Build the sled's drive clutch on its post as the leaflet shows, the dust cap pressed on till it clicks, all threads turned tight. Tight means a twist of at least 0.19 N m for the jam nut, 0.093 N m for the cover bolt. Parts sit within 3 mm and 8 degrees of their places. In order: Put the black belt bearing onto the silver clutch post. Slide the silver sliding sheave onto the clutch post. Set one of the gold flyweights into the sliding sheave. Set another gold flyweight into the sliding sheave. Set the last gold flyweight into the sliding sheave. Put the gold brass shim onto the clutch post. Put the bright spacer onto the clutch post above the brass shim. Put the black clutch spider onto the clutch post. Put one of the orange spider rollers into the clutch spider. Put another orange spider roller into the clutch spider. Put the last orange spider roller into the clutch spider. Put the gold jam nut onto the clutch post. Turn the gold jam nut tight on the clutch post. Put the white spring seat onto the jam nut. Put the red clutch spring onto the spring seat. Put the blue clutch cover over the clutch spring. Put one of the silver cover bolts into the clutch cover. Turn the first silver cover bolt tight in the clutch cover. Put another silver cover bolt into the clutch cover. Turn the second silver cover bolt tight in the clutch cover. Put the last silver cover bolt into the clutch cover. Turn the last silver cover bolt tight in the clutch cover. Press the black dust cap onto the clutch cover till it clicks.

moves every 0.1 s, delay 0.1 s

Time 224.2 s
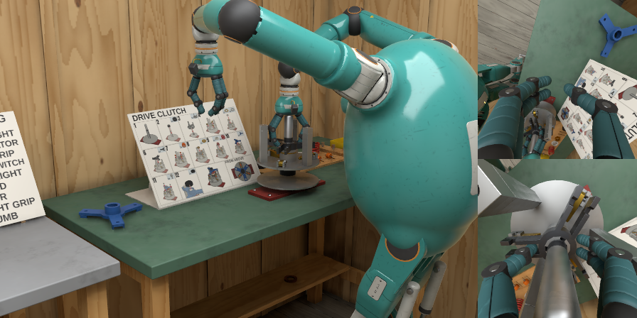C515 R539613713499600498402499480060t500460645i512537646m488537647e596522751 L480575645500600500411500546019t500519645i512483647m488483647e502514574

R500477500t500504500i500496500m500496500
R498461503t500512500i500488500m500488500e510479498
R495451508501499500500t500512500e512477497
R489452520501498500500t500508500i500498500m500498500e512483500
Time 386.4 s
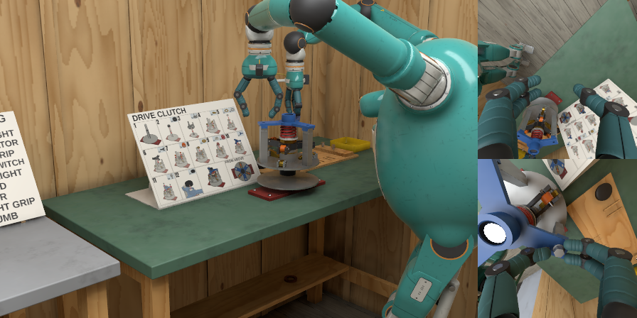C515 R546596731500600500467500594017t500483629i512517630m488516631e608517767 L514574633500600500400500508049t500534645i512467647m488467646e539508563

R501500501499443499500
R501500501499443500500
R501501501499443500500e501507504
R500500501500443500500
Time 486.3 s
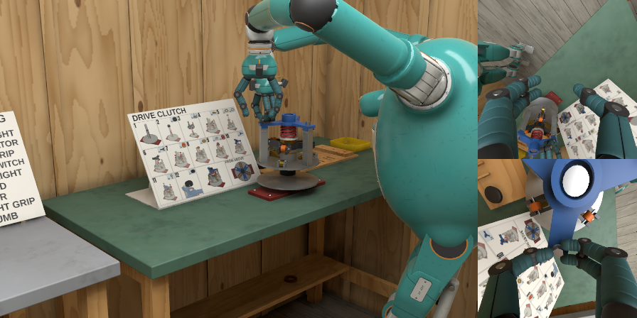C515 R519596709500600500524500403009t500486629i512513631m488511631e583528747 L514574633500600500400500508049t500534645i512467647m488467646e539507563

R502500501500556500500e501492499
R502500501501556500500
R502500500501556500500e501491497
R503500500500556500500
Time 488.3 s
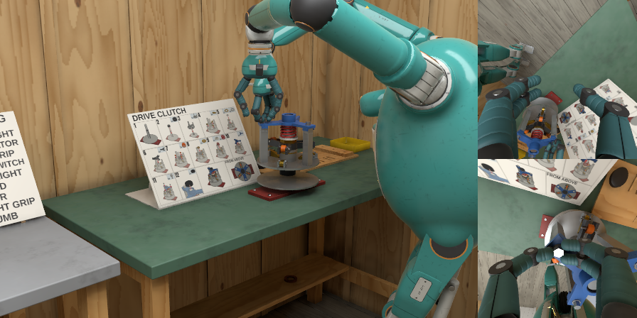C515 R519596708500600500560499580009t500487629i512513631m488512631e584510733 L514574633500600500400500508049t500534645i512467647m488467646e539507563

Rt500497500i500503500m500503500
hold
Rt500498500i500501500m500503500
R500500500500500500500
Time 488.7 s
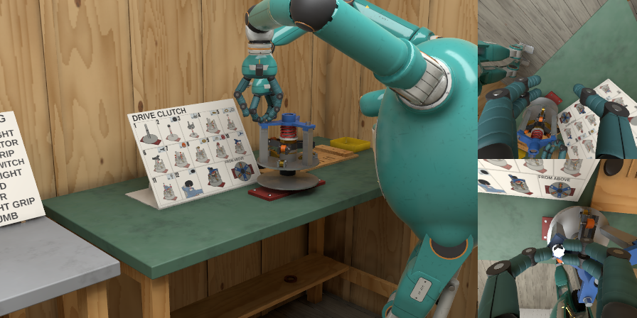C515 R519596708500600500565500576014t500484629i512516631m488514631e584509733 L514574633500600500400500508049t500534645i512467647m488467646e539507563

R500500500500495500500t500498500i500501500m500502500
R500500500500486500500e500499500
R500500500500475500500
R501499499500464500500
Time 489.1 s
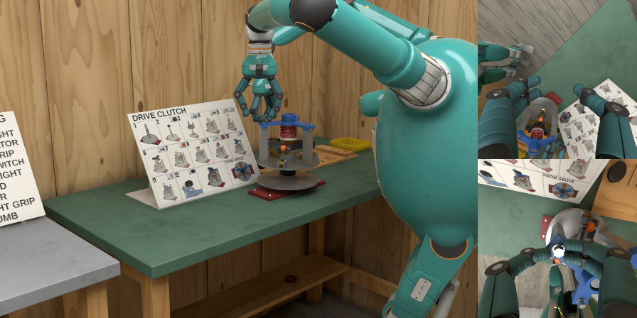C515 R520596708500600500548500588017t500482629i512517631m488516631e583510734 L514574633500600500400500508049t500534645i512467647m488467646e539508563

R501498500499456500500
R501500501499449499500e501509510
R501500501500445500500
R501499500500443500500
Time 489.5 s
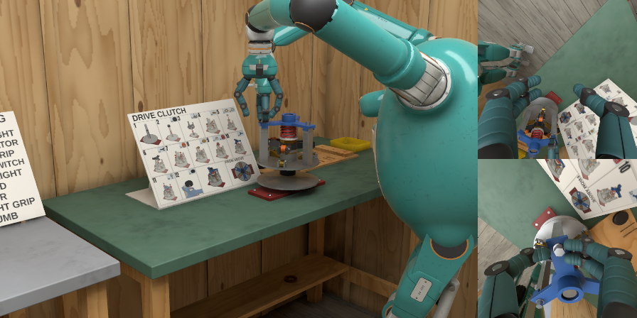C515 R520596708500600500475500597017t500482629i512517631m488516631e584514738 L514574633500600500400500508049t500534645i512467647m488467646e539507563

R501500501499443499500e500510509
R501501501499443499500
R500500501500443500500e500509507
R500500501500444500500
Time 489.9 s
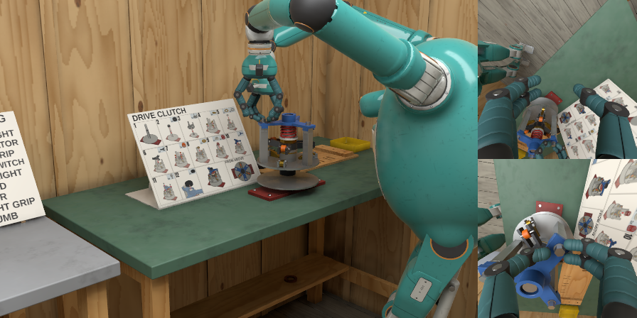C515 R520596708500600500410500544017t500482629i512517631m488516631e584518742 L514574633500600500400500508049t500534645i512467647m488467646e539508563

R501500501499444499500e500509506
R501501501499443499500
R499500501500443500500e500508505
R499500501500443500500
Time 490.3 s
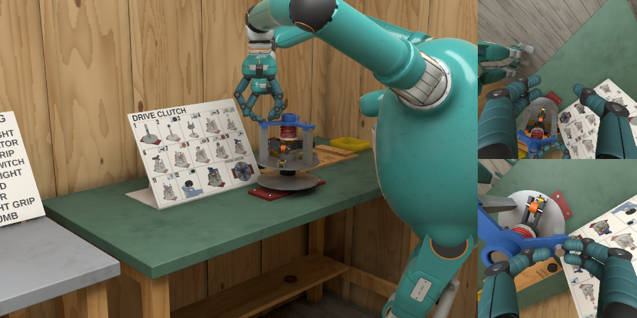C515 R520596709500600500408500461017t500482629i512517631m488516631e584522745 L514574633500600500400500508049t500534645i512467647m488467646e539507563

R499500501499443499500e499508503
R499500501499444499500
R499500500500443500500
R499500500500443500500e499507502
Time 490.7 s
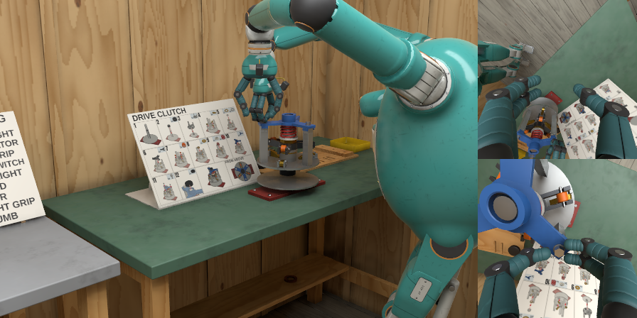C515 R520596709500600500470500405017t500482629i512517631m488516631e584526747 L514574633500600500400500508049t500534645i512467647m488467646e539507563

R499500500500443499500
R499500500500444499500
R499501500499444499500e499506501
R498500499499443500500
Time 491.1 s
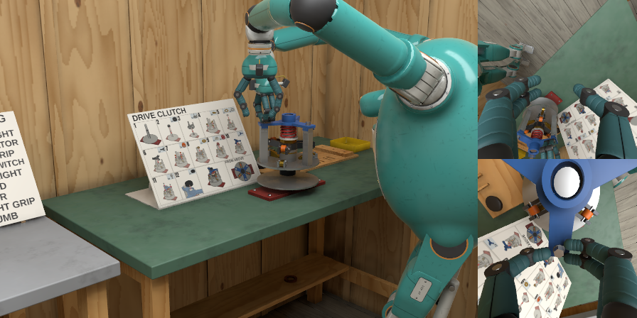C515 R520596709501600500553500415017t500482629i512517631m488516631e583529747 L514574633500600500400500508049t500534645i512467647m488467646e539507563

R499501499500446500500
R500502499500452500500e499505500
R500500499500460500500
R500500499500469500500
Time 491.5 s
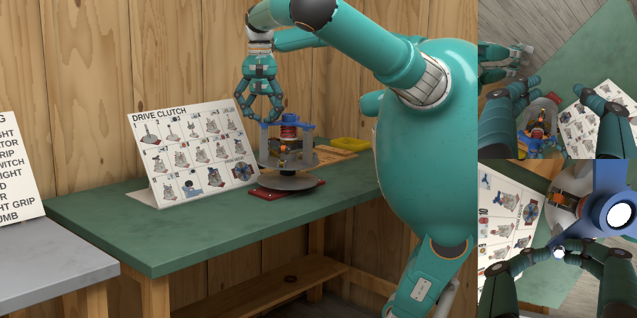C515 R519596709500600500596500472017t500482629i512517631m488516631e583531747 L514574633500600500400500508049t500534645i512467647m488467646e539507563

R500501499500481499500
R499500500500492500500
hold
hold
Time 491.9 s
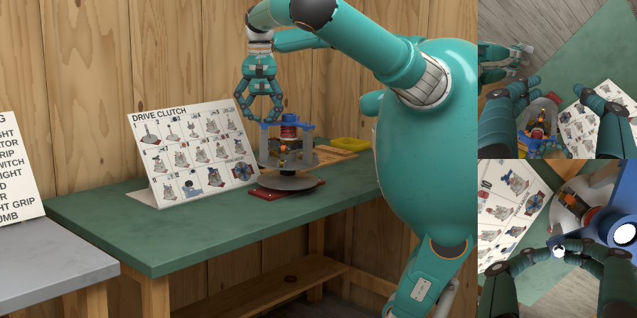C515 R519596709500600500599500489017t500482629i512517631m488516631e583532747 L514574633500600500400500508049t500534645i512467647m488467646e539507563

hold
Rt500506501i500495500m500495500
hold
Ri500495500m500495500
Rt500504500i500494500m500495500
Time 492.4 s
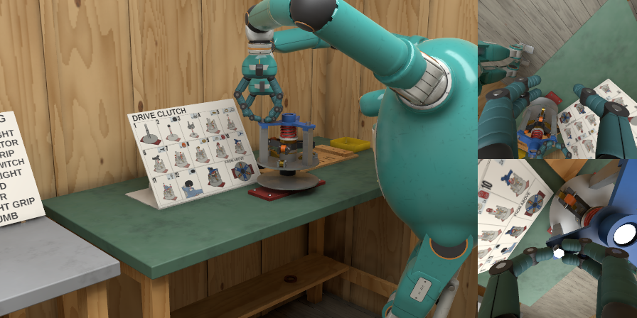C515 R519596708500600500599500489009t500487630i512513631m488513631e583532747 L514574633500600500400500508049t500534645i512467647m488467646e539507563

Rt500500499i500498499m500498499
Rt500503496i500496497m500496497
Rt500506494i500494495m500494495
Rt500505496i500495497m500495497
R500499500500505500500
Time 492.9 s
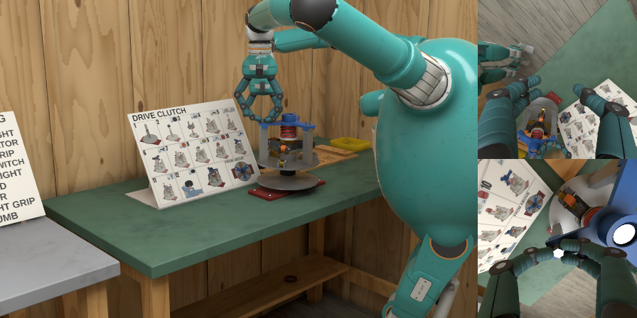C515 R519596708500600500599500489009t500487629i512512631m488512631e583533747 L514574633500600500400500508049t500534645i512467647m488467646e539507563

R500499500500514500500t500506496m500494497
R500500501500525500500m500495497e500495499
R500500501500536500500t500505497
R500500501500544501500
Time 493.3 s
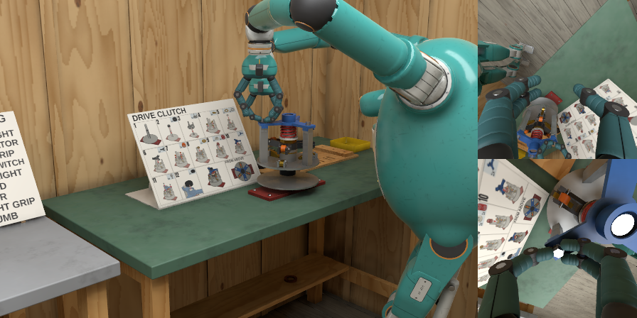C515 R519596709500600500592500462009t500487629i512512631m488512631e583531747 L514574633500600500400500508049t500534645i512467647m488467646e539507563

R500500501500551501500t500506496i500495497e501493499
R501500501501556500500t500507496i500494497m500494497
R501500501501557500500t500508495i500493496m500493496
R501500501500557500500e501493499
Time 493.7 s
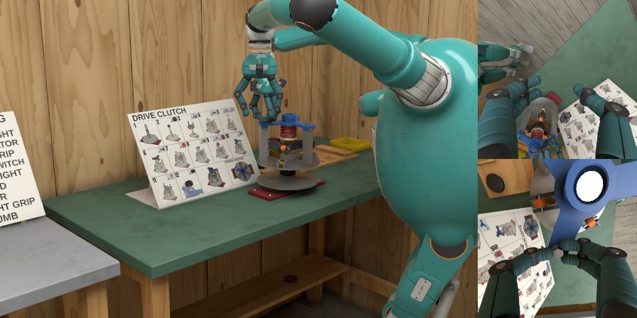C515 R520596709500600500538500408009t500487629i512512631m488512631e583529747 L514574633500600500400500508049t500534645i512467647m488467646e539507563

R502500501500557500500
R502500500501557500500
R502500500501556500500e501491497
R502500500500556501500
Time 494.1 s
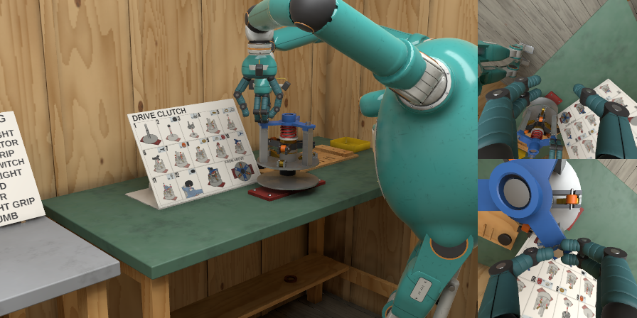C515 R520596709500600500455501411009t500487629i512512631m488512631e583525746 L514574633500600500400500508049t500534645i512467647m488467646e539507563

R502500500500557501500e502490497
R502500499501557500500
R502500499501557500500
R502500498500557500500e500490495
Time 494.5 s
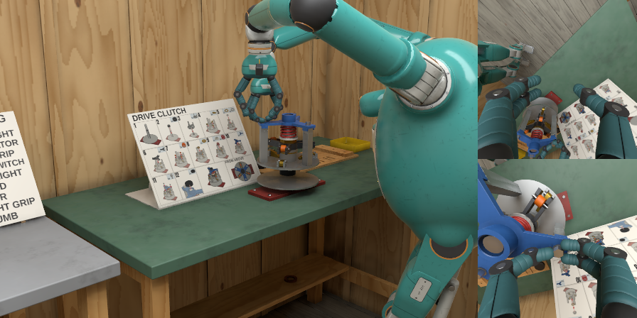C515 R520596709500600501403500476008t500487629i512512631m488512631e584522744 L514574633500600500400500508049t500534645i512467647m488467646e539507563

R502500498500557500500
R501500498500557500500
R501500498501556500500e501489492
R501500498501556500500
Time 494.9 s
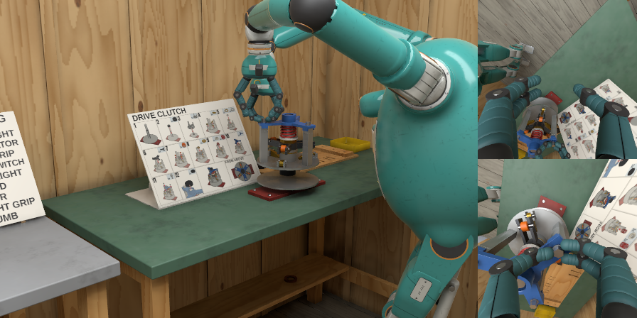C515 R520596708500600500419500559008t500487629i512513631m488512631e584517741 L514574633500600500400500508049t500534645i512467647m488467646e539507563

R500500498501557501500e500489491
R500500498501557501500
R500500499500557500500e500489489
R500500499500554500500
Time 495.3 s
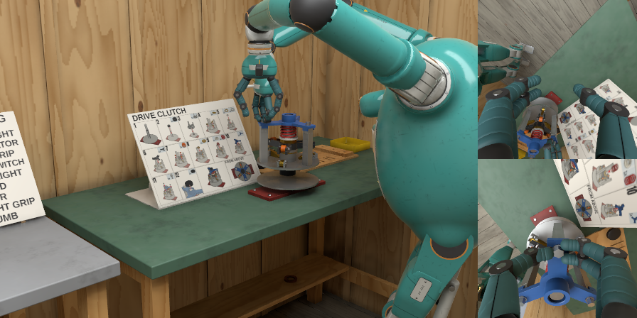C515 R520596708500600500492500600008t500487629i512513631m488512631e584513737 L514574633500600500400500508049t500534645i512467647m488467646e539507563

R500500499501548500500
R500500499500539501500t500504498i500496498m500496498
R500500499500530501500t500500501i500499500m500499500e500493493
R500500499500519500500t500498500i500502500m500502500
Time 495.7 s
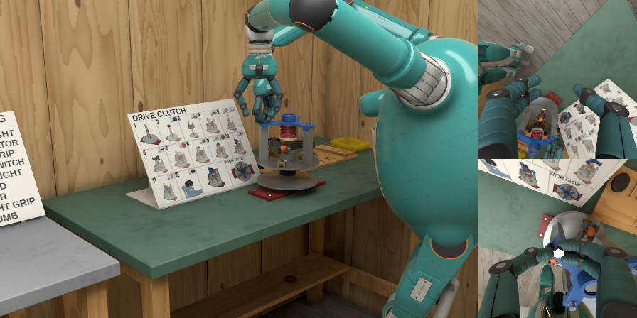C515 R519596708500600500556500583009t500487629i512513631m488512631e584510734 L514574633500600500400500508049t500534645i512467647m488467646e539507563

R500500499500508500500t500497500i500503500m500503500
R500500499500502500500i500503500m500503500
Rt500498500
hold
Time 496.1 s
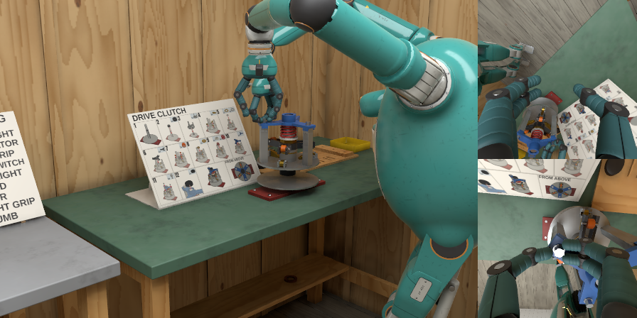C515 R519596708500600500565500576014t500484630i512516631m488515631e584509733 L514574633500600500400500508049t500534645i512467647m488467646e539507563

hold
R500500500500490500500t500499500i500501500m500501500
R501499500500479500500
R501499501500469500500t500499500
R501499500500461500500e499506506
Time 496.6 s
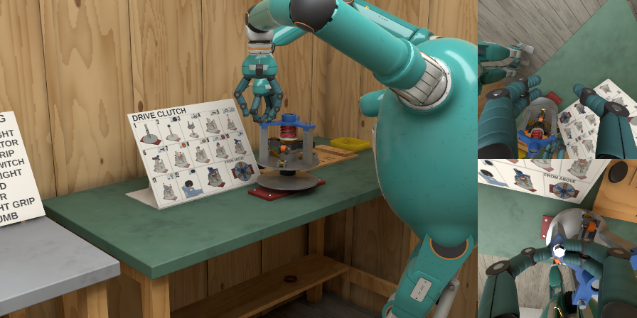C515 R520596707500600500548500588016t500483629i512516631m488516631e584511735 L514574633500600500400500508049t500534645i512467647m488467646e539507563

R501500500500453499500
R501500500500447499500e500509509
R501501501499444499500
R501500501499444500500e501509509
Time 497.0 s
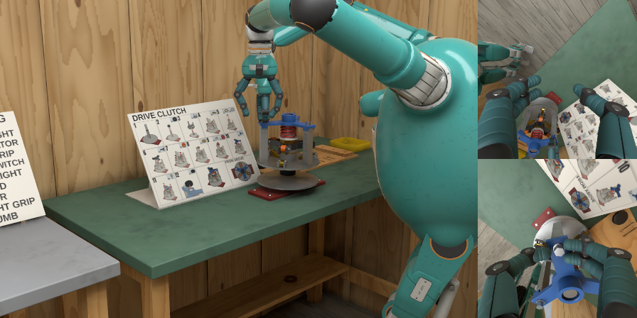C515 R520596708500600501476500597016t500483629i512516631m488516631e584515739 L514574633500600500400500508049t500534645i512467647m488467646e539508563

R501499501499444500500
R501500500500444500500
R501502501500444499500e499509507
R500500501499444499500
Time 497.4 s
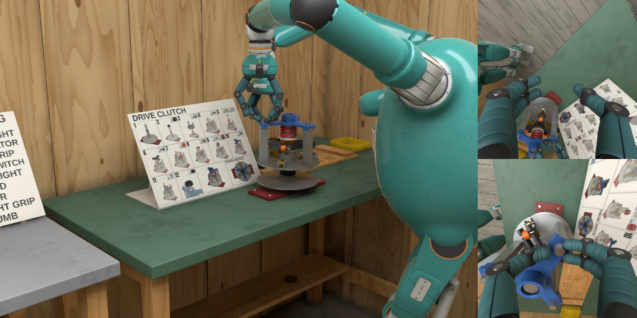C515 R521596708500600500411500546016t500483629i512516631m488516631e584519743 L514574633500600500400500508049t500534645i512467647m488467646e539507563

R500500501499444499500e500508506
R500499501500444500500
R500499501500443500500
R500501501499444499500e500509504
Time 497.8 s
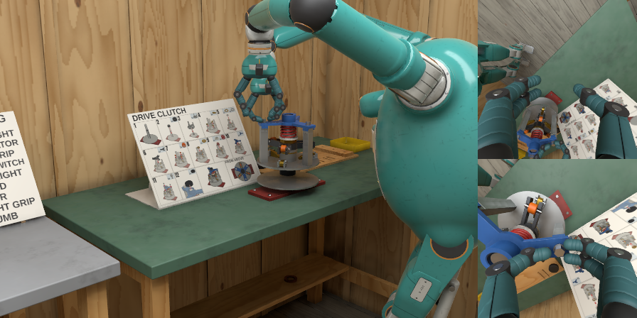C515 R521596708500600500407500463016t500483629i512516631m488516631e584523745 L514574633500600500400500508049t500534645i512467647m488467646e539508563

R499500501499444499500
R498500501500444500500
R499501501500444500500e499507502
R499500500500444500500
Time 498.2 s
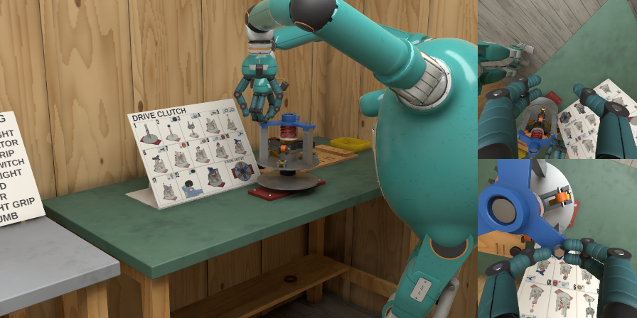C515 R520596709500600500467500406016t500483629i512516631m488516631e584527747 L514574633500600500400500508049t500534645i512467647m488467646e539507563

R499499500500444499500
R499501500499443499500e498507501
R498500499499443500500
R499501499500445500500
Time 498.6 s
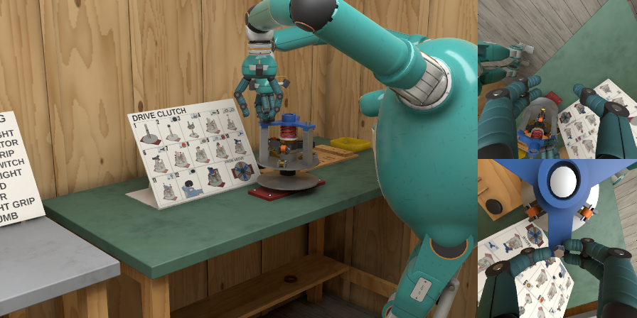C515 R520596709500600500550500413016t500483629i512516631m488516631e583530747 L514574633500600500400500508049t500534645i512467647m488467646e539507563

R500501499500450500500e499505500
R500501499500456499500
R499500499500465499500
R499501499500475500500
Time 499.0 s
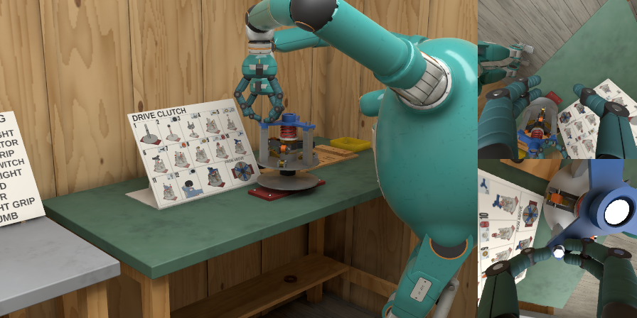C515 R520596709501600500594500467016t500483629i512516631m488516631e582533747 L514574633500600500400500508049t500534645i512467647m488467646e539507563

R500500500500487501500
R501500501500496500500
hold
hold
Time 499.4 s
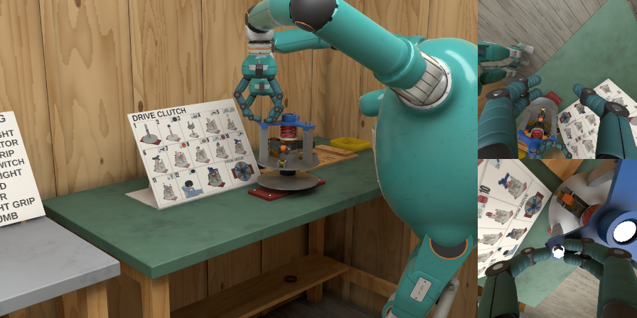C515 R519596709500600500599500484016t500483629i512516631m488516631e583533748 L514574633500600500400500508049t500534645i512467647m488467646e539507563

Rt500504500i500495499m500495499
Rt500505500i500494499m500494499
Rt500505500
Rt500504500i500495500m500499500
Rt500499500i500495501
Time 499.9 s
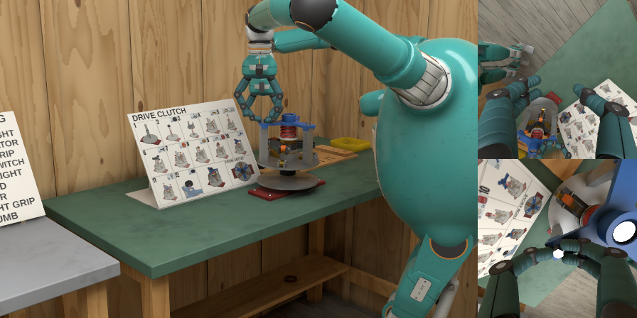C515 R519596709500600500599500484009t500487630i512511631m488513631e583533748 L514574633500600500400500508049t500534645i512467647m488467646e539507563

Ri500495500m500500499
Ri500494499
Rt500503498i500497498m500497499
Rt500508496i500495496m500494497
hold
R499500500500501500500t500509495i500494495m500492496
R500500500500509500500t500510494i500492495m500491496e500496499
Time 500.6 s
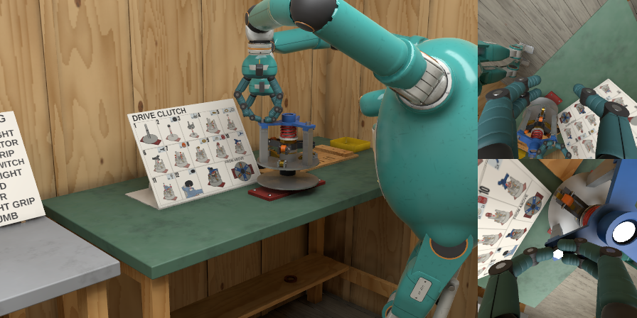C515 R519596709500600500599500484007t500487630i512508631m488513631e583533748 L514574633500600500400500508049t500534645i512467647m488467646e539507563

R500500500500519500500i500492494m500490495
R500500500500530500500
R500500500500539501500
R500500500501546501500e501493499
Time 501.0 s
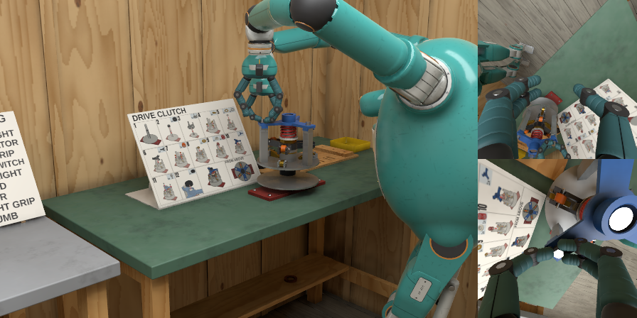C515 R520596709500600500587500451007t500487630i512509631m488513631e583532748 L514574633500600500400500508049t500534645i512467647m488467646e539507563

R501500501501552500500
R501500500500555500500t500511493i500491494e501492498
R501500500500555500500t500512492i500490493m500488494
R501500500500555500500t500514491i500489493m500487493
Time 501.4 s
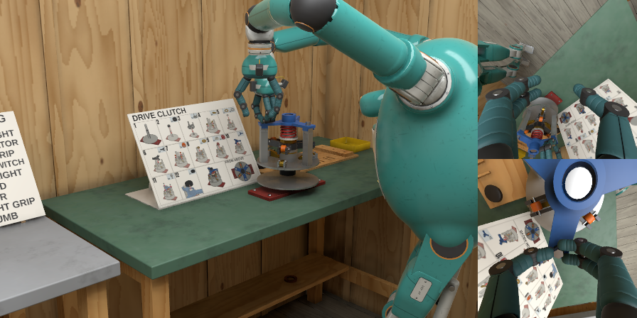C515 R520596709500600500526500404007t500487630i512508631m488513631e583528747 L514574633500600500400500508049t500534645i512467647m488467646e539507563

R501500500501556500500i500488492e500492498
R501500500501556500500
R501500500501555500500i500489492e501491497
R501500500500555501500t500513491i500490493m500488493
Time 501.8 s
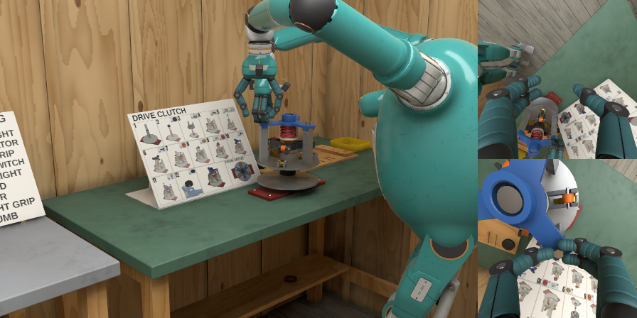C515 R520596709500600500446501416007t500487630i512508631m488513631e583525746 L514574633500600500400500508049t500534645i512467647m488467646e539508563

R502500499500555501500t500510494i500492495m500490495
R501500499500556500500e501491495
R501500499501556500500t500511492i500491494m500488494
R501500499501555500500t500513491i500490493m500487493
